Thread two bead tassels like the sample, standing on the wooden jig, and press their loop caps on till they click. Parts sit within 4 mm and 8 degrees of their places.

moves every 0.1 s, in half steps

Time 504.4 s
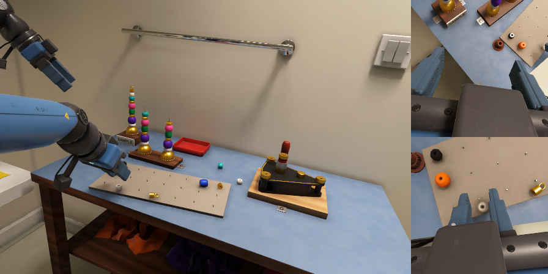C521 R452587394524576560593500463027e437509286 L403543439560577522535500406094e336514354

R500514500
R500528500
R501534502
R501532502
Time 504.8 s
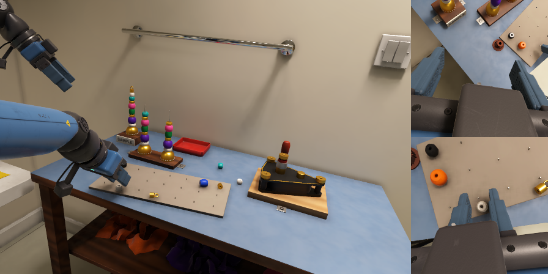C521 R452592395524576560593500463027e437510289 L403543439560577522535500406094e336514354

R500520500
R499508498
R499502498
hold
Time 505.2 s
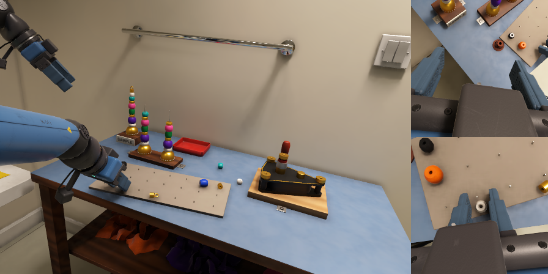C521 R452595395524576560593500463027e437511290 L403543439560577522535500406094e336514354

R500500500500498500473
hold
hold
hold
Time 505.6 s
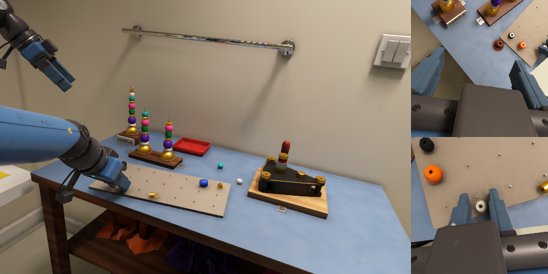C521 R452595395524576560593500464027e437511290 L403543439560577522535500406094e336514354

hold
hold
hold
hold
R500488507
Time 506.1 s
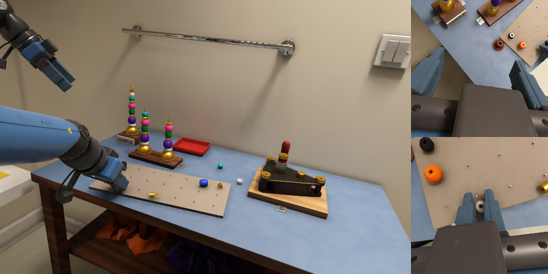C521 R452595395524576560593500464015e437511290 L403543439560577522535500406094e336514354

R502472516
R503454535
R504440554
R505432568
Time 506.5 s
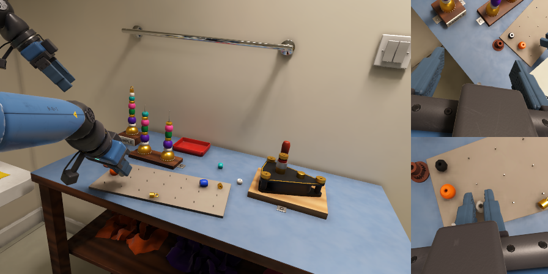C521 R453586402523576560593500464015e437511292 L403543439560577523535500406094e336514354

R505430575
R506430580
R506432580
R506432580500502500500
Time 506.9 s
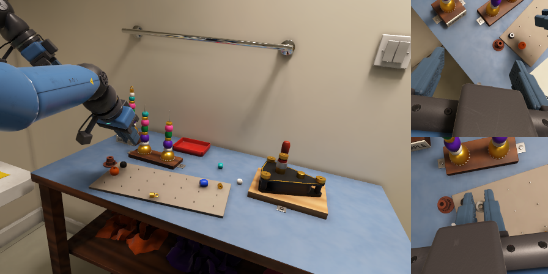C521 R454570419523577560593500464015e437514305 L403543439560577522535500406094e336514354

R506432580
R507434581
R507436584
R506444580
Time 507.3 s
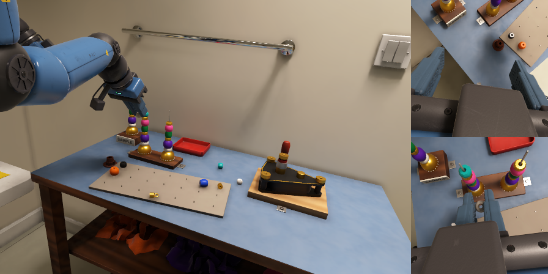C521 R455556438524577560593500463015e438514323 L403543439560577523535500406094e336514354

R505454575
R504470556
R503484535
R502494516
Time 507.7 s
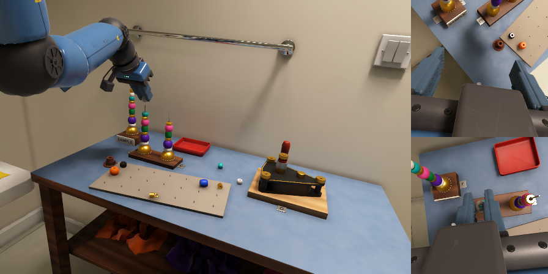C521 R456549450524577560593500463015e438512336 L403543439560577522535500406094e336514354

hold
hold
hold
R500510500
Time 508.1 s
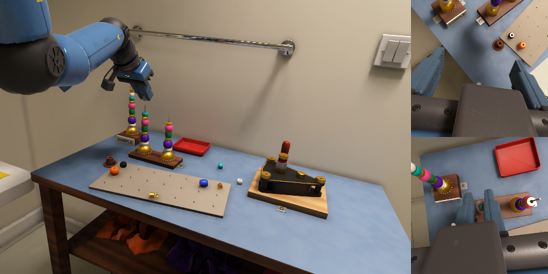C521 R457549451524576560593500463015e439512336 L403543439560577522535500406094e336514354

R500520500
R499524498
R499526498
R499528498
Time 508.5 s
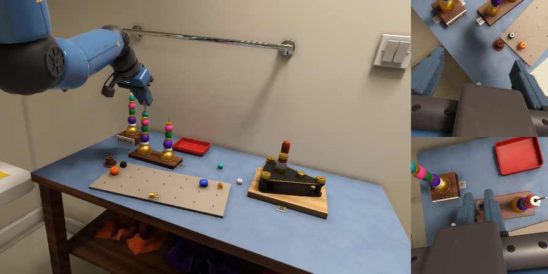C521 R456554451524577560593500463015e438512336 L403543439560577522535500406094e336514354

R500524500
R500516500
R500508500498500501512
hold
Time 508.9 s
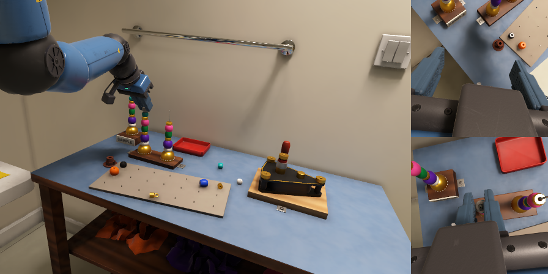C521 R456558451524577559593500463015e438512336 L403543439560577522535500406094e336514354

hold
hold
hold
hold
hold
